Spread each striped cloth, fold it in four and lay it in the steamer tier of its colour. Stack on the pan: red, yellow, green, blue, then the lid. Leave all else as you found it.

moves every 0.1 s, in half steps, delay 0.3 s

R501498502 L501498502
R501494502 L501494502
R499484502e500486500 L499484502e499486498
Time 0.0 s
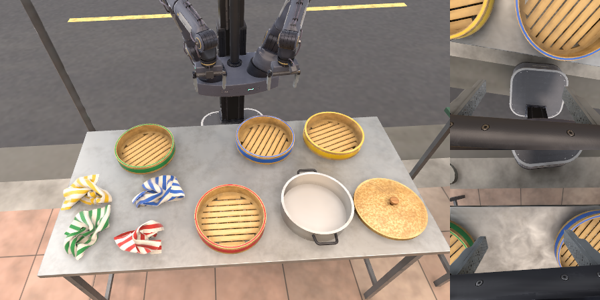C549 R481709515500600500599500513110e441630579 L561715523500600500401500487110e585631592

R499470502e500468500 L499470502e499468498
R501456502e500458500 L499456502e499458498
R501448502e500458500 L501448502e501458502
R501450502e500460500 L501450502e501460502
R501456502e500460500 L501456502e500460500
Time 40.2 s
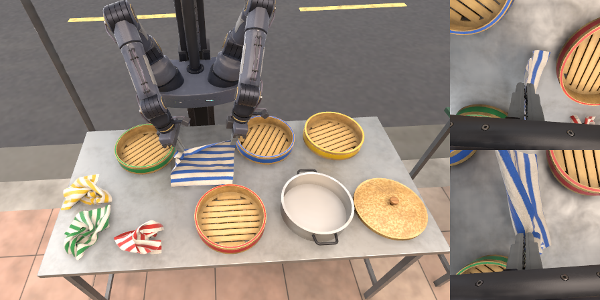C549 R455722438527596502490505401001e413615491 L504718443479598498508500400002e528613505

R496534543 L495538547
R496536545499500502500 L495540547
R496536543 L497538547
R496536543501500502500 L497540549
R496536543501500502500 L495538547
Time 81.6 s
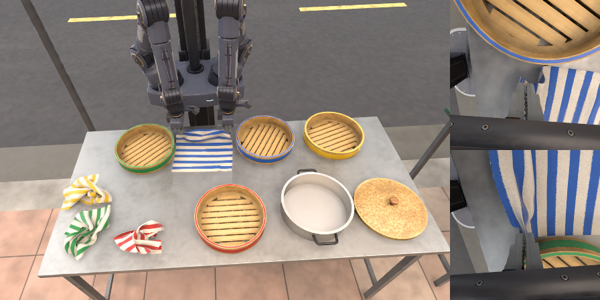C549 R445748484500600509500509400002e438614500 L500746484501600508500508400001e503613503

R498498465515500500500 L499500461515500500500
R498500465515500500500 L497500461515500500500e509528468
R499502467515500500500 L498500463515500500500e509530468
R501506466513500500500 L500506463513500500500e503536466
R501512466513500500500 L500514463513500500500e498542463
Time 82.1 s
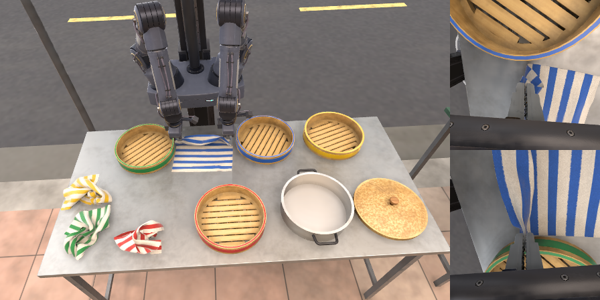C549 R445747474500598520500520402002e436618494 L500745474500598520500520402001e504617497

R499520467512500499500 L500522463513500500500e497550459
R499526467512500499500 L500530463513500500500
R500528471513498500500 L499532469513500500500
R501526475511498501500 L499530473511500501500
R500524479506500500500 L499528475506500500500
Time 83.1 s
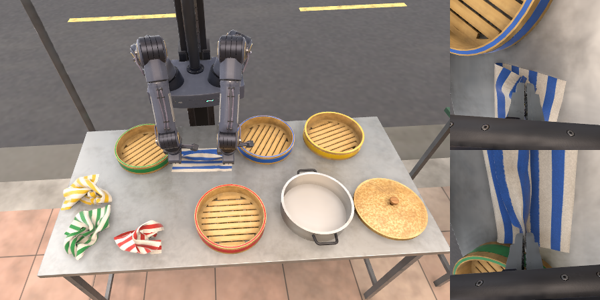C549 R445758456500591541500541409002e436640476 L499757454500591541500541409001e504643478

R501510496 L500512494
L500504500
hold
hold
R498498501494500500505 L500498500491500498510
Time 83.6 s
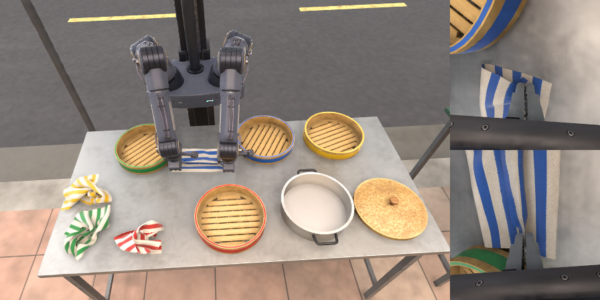C549 R445762453500591542501542409002e436645474 L499762451500591543500543409001e504649476

R498496501485502500508 L500496500483500499509
R500496500481502499500 L499494502481500499500
R501496502481500499506 L499496502481500499514
R501498502482500501500 L501498502482500501500
R501498502482500501514 L501498502480500502519
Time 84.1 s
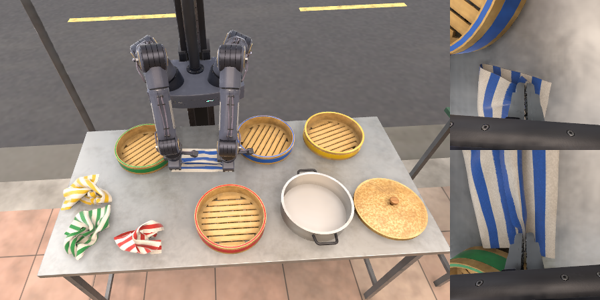C549 R445762453500594535500535406010e437640476 L499762451500594535500535406001e503644478

R501498502477500500500 L501498502477500500500
R499500502473500500514 L499500502473500500515
R499500502473500500500 L501500502471500500500
R501500502473500500500 L500498500473500500500
R500500500484500501500 L501500502483500499500
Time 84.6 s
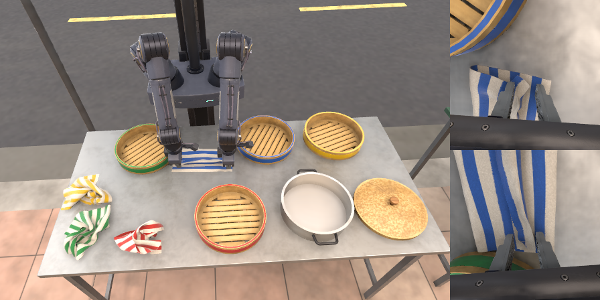C549 R445762453500599516500516401037e439634481 L499762451500599516500516401036e503636482

hold
R499500502500500500500
L498498501
hold
hold
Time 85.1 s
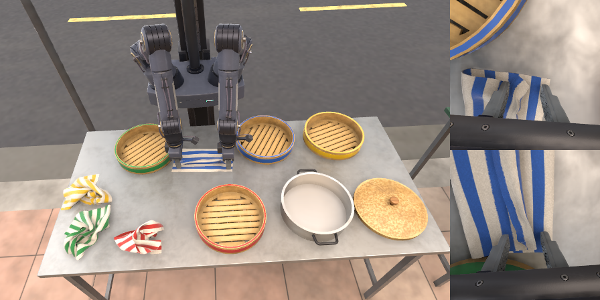C549 R445762453500600501500501400044e440631483 L499762451500600499500499400044e502633485

hold
R499502496 L501502496
R499504488498500501500 L501504489
R499502482 L499502484
R500500477 L498500480
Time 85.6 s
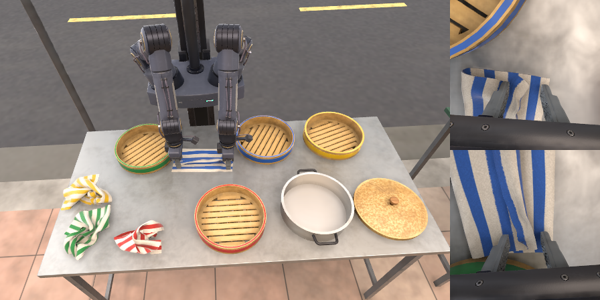C549 R445762453500600501500501400044e440631483 L499762450500600499500499400044e502633484

R500498471 L499498475
R501498466 L500498471
R500498465 L499498469
R500500465 L499500469
R500500465 L499500469
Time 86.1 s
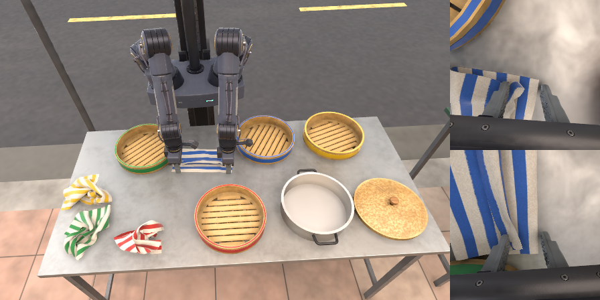C549 R445763446500600500500500400044e440634481 L499763444500600500500500400044e502636482

R499498467 L500498473
R499498473 L500498479
R498498480 L499498484500500500500
R499492488 L499492488
R500482492 L500484492
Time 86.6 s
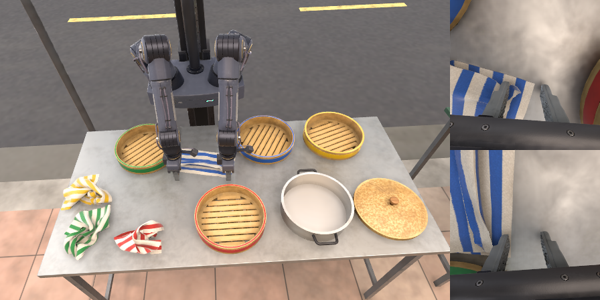C549 R445763436500600500500500400044e439638478 L499763436500600500500500400044e502639480

R500472494e490488503 L500472494
R500464494 L500462494
R499458496 L499456496
R500456500 L500458500
R501472502 L500472500
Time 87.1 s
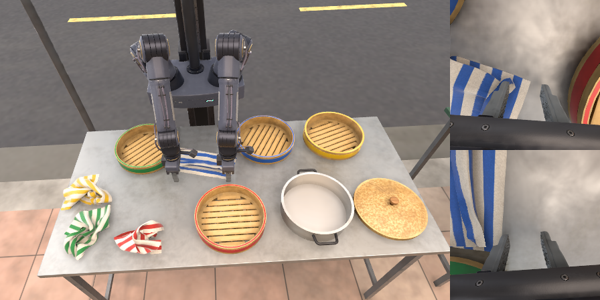C549 R445757433500600500500500400044e438635479 L499757433500600500500500400044e502637482

R501490502
L500498500
hold
R504500505500500500495 L501498504500502500500
R518500518500502500500 L510494507500514500500
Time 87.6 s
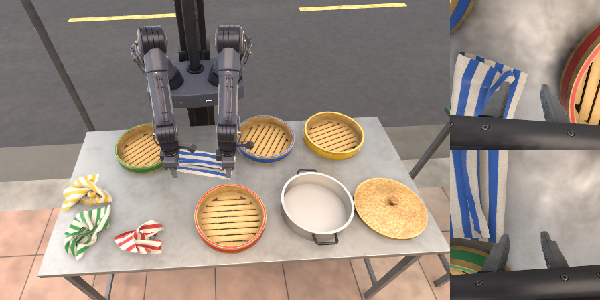C549 R445752433500600500500500400044e437631482 L499752432500600500500500400044e502634484

R534500530500504500490 L522490510500526500500
R542500536500506500500 L526488511500532500500
R542502536500506500489 L524488512500532500500
R539502533500506500500 L524488512500530500500
R537502533500506500495 L524488512500530500500
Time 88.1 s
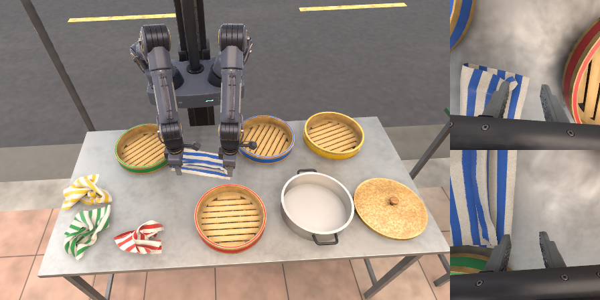C549 R451752438500600500497500400034e442630485 L503750434500600500483500401044e507632485

R534502532500506500500 L520490513500532500500
R534502530500506500495 L520490511500532500500
R533504528499506498500 L520490511500532500500
R531504527499506498495 L518490511500532500500
R526504526500506500500 L515492510500532500500
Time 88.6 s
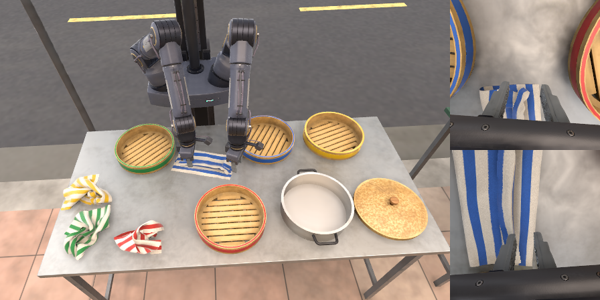C549 R461753446499600500491500400019e450630490 L509748436500600500455500411044e514628487

R524504524500504500496 L515492510500530500500
R521504521500504500500 L515492510500530500500
R518504518500506500497 L513494509500530500500
R515506516500506500500 L509494508500532500500
R511506516500506500495 L509496508500532500500
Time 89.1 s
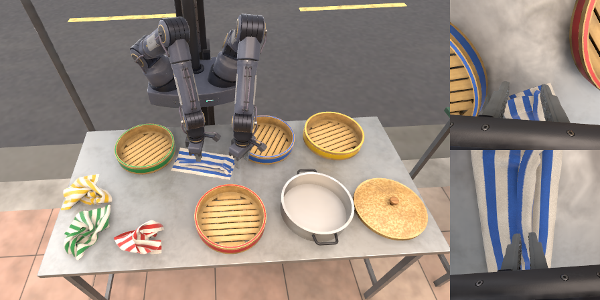C549 R469754453500600500486500401010e455630494 L514746439500600500430500428044e521626489

R508504514500506500500 L507496508500532500500
R505504511499506498500 L507498508500530500496
R502506508 L504498507500530500500
R500506506 L502498506500530500493
R500506506 L504498507500530500500
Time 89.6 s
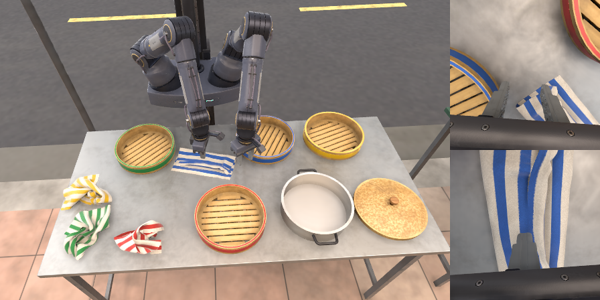C549 R472756456500600500481500402000e458631496 L517745441500600500413500450044e525626490

R500508508 L502498508500528500497e520504503
R500510508 L502498506500528500500
R500510506 L502498506500530500497
R499508504 L502498506500530500500
R499508504 L502498506500530500496
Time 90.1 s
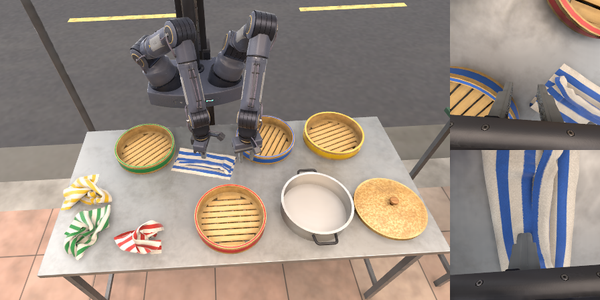C549 R472759458500600500480500402000e459632496 L518745442499600500402499479034e530626492

R499510504 L499498504500528500500
R499512504 L499498504499528498497
R499512502 L501498504500528500500
R499510502 L499498504500528500500
L499498504500516500500
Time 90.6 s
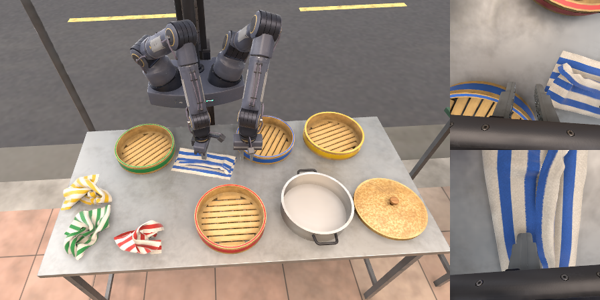C549 R473762459500600500480500402000e460634495 L518745443500600500400500507024e533627492

R499500502500500500500 L499498502500506500500
hold
L499500502
hold
R498500501
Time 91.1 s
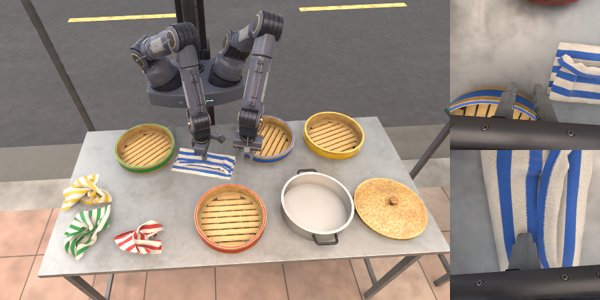C549 R473763459500600500480500402000e460635494 L519745443500600501402499521024e535627492

hold
hold
R499502502
hold
hold
R498500501
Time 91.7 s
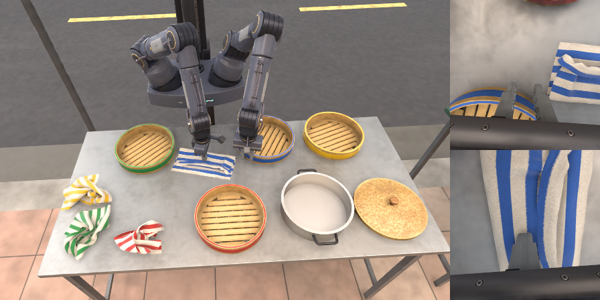C549 R473764459500600500480500402000e460636494 L519745444500600501402499521024e535627492

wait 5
R499500502
R499502502
hold
hold
hold
R497500497500500500512
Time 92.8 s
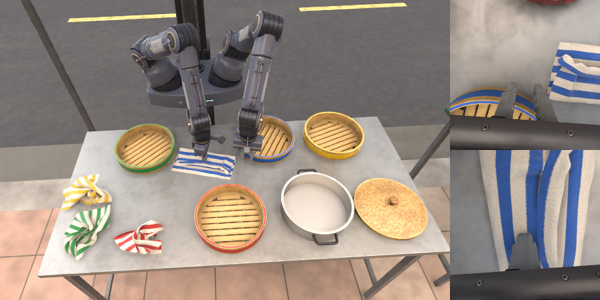C549 R473764459500600500480500402000e461636494 L519745443500600501402499521024e535627492

R498500492
R497498488498500501524
R496498487
R497500488500500500527
R495500489500500500500
R495498489498500501512
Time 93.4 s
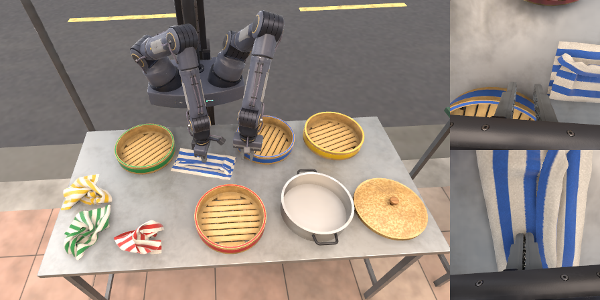C549 R472764457500600499480499402016e460637493 L519745443500600501402499521024e535627492

R496498487
R497500488500500500512
R497500488
R496498487498500499512
R494498487
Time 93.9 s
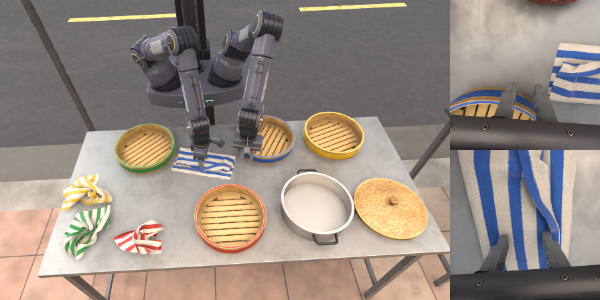C549 R471764453499600499480499402054e460638491 L519745444500600501402499521024e535627492

R495500489498500501512
R497500488
R498500492
hold
R498500499
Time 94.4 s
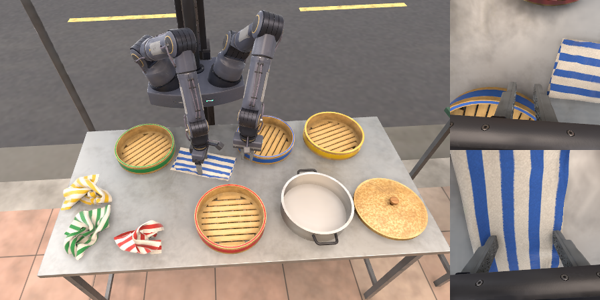C549 R471764449500600498480498402084e459639490 L519745443500600501402499521024e535627492

hold
hold
R494474502500500500500 L488500501498502501503
R488448501502500499500 L478502504498506499506
R484440501 L474502505499508498500
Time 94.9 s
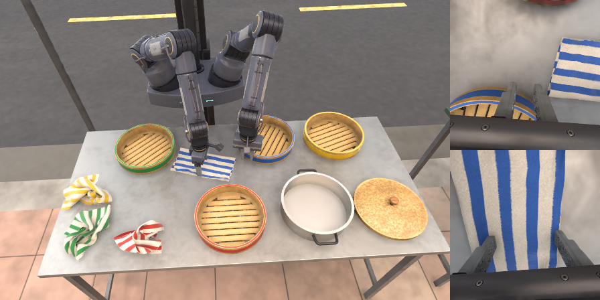C549 R470764448500600498480498402084e459639490 L519745444500600501402499521024e535627492

R477446500502498499496 L476504503500506500500
R470450498502490499500 L477506500
R462454497500480500493 L475508501
R449456498500474500500 L471508502
R441458496500474500490 L471510502
